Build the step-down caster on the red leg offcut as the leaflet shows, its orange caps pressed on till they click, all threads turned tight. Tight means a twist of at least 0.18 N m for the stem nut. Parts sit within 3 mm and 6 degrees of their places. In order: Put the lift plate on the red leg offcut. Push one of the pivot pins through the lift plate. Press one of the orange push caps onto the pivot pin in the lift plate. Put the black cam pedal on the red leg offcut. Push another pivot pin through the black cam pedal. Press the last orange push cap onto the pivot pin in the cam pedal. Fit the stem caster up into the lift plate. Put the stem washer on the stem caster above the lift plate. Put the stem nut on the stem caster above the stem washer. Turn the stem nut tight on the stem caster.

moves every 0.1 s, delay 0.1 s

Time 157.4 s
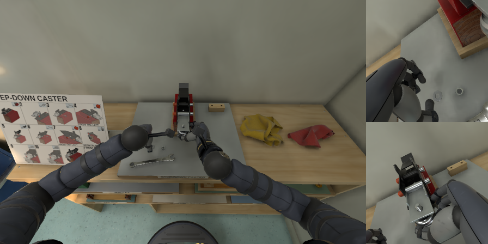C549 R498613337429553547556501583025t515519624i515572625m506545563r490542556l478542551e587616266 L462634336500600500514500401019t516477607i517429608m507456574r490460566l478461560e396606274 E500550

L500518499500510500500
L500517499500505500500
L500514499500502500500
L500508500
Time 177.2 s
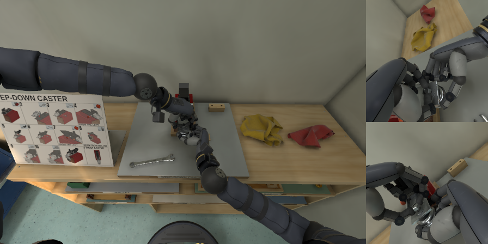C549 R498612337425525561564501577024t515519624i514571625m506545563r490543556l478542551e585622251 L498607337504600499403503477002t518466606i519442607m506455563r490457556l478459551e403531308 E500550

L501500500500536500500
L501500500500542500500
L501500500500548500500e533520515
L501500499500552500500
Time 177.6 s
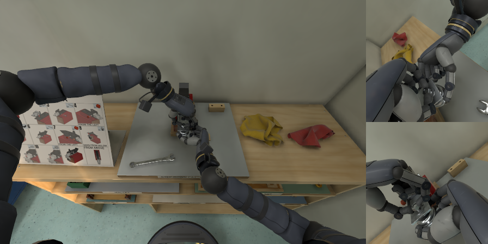C549 R498611337425525561564501577024t515519624i514571625m506545563r490543556l478542551e585622252 L498607337502600497404503526002t518466606i518441607m506455563r490457556l478459551e406547311 E500550

L502500499500554500500e552508516
L502500499501555501500
L501502499501555501500e558499510
L500501499500548501500
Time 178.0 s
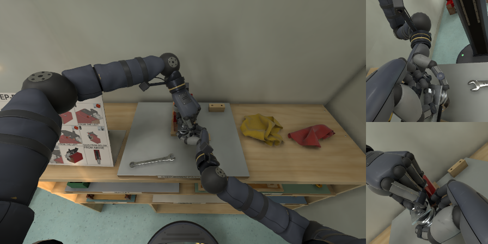C549 R498611337425525562564501577024t515519624i514571625m506545563r490543556l478542551e585622252 L498606337501600497451503587002t518466606i518441607m506455563r490457556l478459551e426551317 E500550

L500499499500528501500
Rt500518496
hold
L499500500
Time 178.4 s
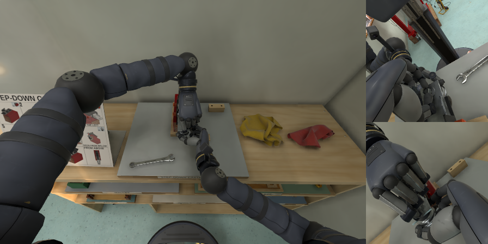C549 R498612337425525561564501577024t515520624i514571625m506545563r490543556l478542551e585622251 L498607336499600496493504600002t518466606i518441607m506455563r490457556l478459551e438551318 E500550

hold
Li501505498
Lt500498499i500502499
Lt500501500i500499500
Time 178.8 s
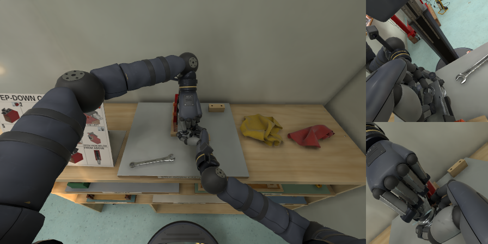C549 R498612337425525561564501577024t514520624i514572625m506545563r490543556l478542551e585622251 L498607336499600496493503600002t518466606i518441607m506455563r490457556l478459551e439551318 E500550

Lt500502500i500498500
Lt500503500i500498500
Lt500504500i500497500
Lt499504500i499495500m500501504r500501502l501501502
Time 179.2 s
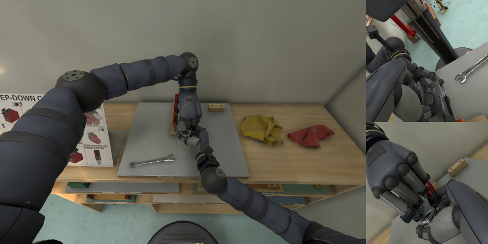C549 R498612337425525561564501577024t513520624i514571625m506545563r490543556l478542551e585622251 L498607337499600497493503600006t518469606i518438608m506455563r490457556l478459551e439551318 E500550

Rt503517496 Li499496500m500500506r500502506l500501503
L500499499m500500506r500501503l500501503
L500490499m500500506r500503504l501501505
L500477499m500501505r500502504
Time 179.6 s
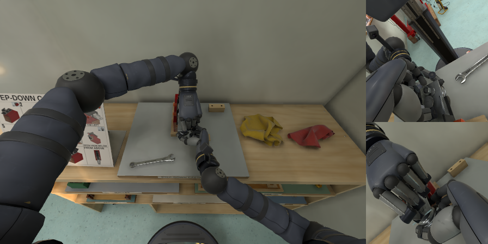C549 R498612337425525561564501577024t514519624i514571625m506545563r490543556l478542551e585622251 L498607336499600496493503600012t517472606i517434608m506456569r490458561l478460555e439551318 E500550

L500470499l501501504
L500470499m500500502l500500502e500484500
L500480499r500500502e501486500
L500491500r500499501e501495500
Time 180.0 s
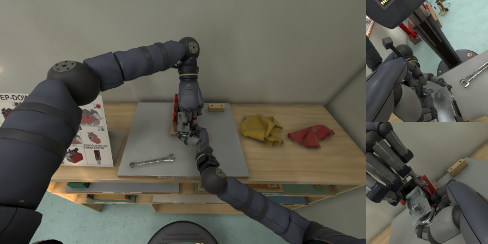C549 R498612337425525561564501577024t514519624i514571625m506545563r490543556l478542551e585622251 L498595337499600497493503600011t517472606i517434608m506457574r490460565l479461559e438545318 E500550

Lr500499501e501498500
hold
L500500499
hold
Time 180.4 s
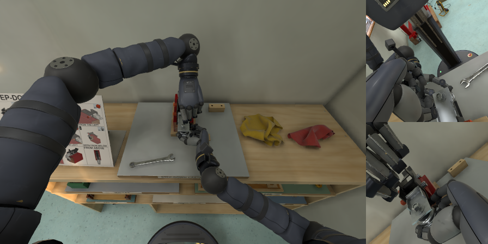C549 R498612337425525561564501577024t514519624i514571625m506545563r490543556l478542551e585622251 L498594337499600497493503600011t517472606i517434608m506456574r490460566l478461559e438543318 E500550

Lt500501502i499498503
Lt501509511i498489513
Lt500523517i497474517
Lt499534514i499467511
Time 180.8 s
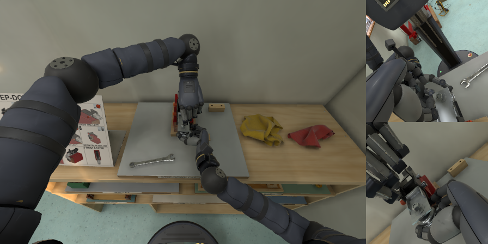C549 R498612337425525561564501577024t514519624i514571625m506545563r490543556l478542551e585622251 L498594337499600497493503600021t518478614i515425618m506456574r490460566l478461559e438543318 E500550

Lt500529505i500478503
Lt498516499i501488498
Lt498507499
hold
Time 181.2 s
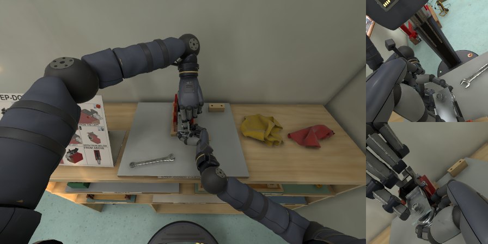C549 R498612337425525561564501577024t514519624i514571625m506545563r490543556l478542551e585622251 L498594337499600497493503600068t516510623i515396624m506456574r490460566l478461559e438543318 E500550

hold
L500500499501499500500t500498501i500501501
L499500499502489500500t500486501i500509501
L498499500503478499500t500484501i500511501
L497499500503471499500t500488500i500513500
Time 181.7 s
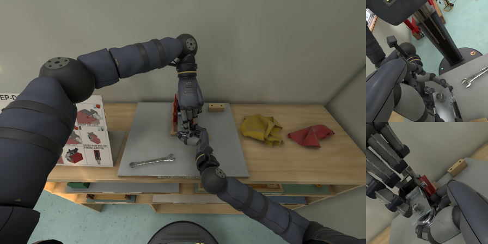C549 R498612337425525561564501577024t514519624i514571625m506545563r490543556l478542551e585622251 L498594337499600498486502599064t515508624i515400625m506456574r490460566l478461559e436543318 E500550

L498500499501466500500t500489500i500512500e466499495
L500500499500461500500t500487500i500512500
L501499499500458500500t500487500i500513500e461496490
L500499499501455499500t500489500i500512500
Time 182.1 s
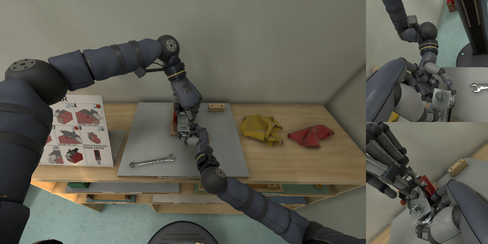C549 R498612337425525561564501577024t514519624i514571625m506545563r490543556l478542551e585622251 L498594337499600500440499580038t515490625i515416625m506456574r490460566l478461559e421543316 E500550

L499500500501452499500t500491500i500512500e460486484
L499500500500451499500t500492500i500511500
L500499499500451499500t500492500i500505500e476466483
L501499499500457500500t500497500i500504500
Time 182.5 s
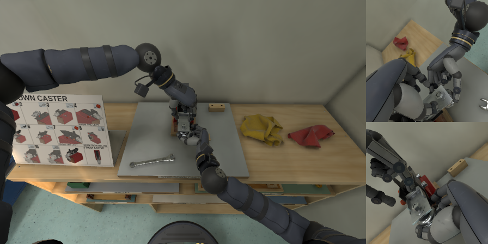C549 R498612337425525561564501577024t514520624i514571625m506545563r490543556l478542551e585622251 L498594337499600500401499514016t515476625i515433626m506456574r490460566l478461559e406537310 E500550

L501499499500464500500t500496500e500458488
L501500499500468499500t500497499i500505499
L501500500500469499500t500498500i500501500
L500500499500471500500i500499500e516469494
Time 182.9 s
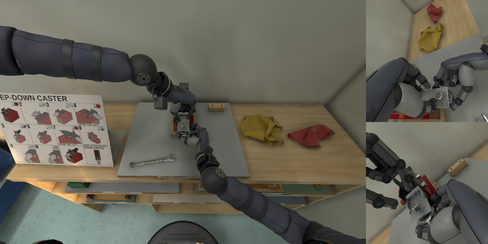C549 R498611337425525561564501577024t514519624i514571625m506545563r490543556l478542551e585622252 L498594337500600500408500461009t515471624i515437625m506456574r490460566l478461559e404520304 E500550

L500501499500472500500e509490500
L500502500500472500500e502509506
L500503501500467500500e502523512
L500503501500456500500e515520515
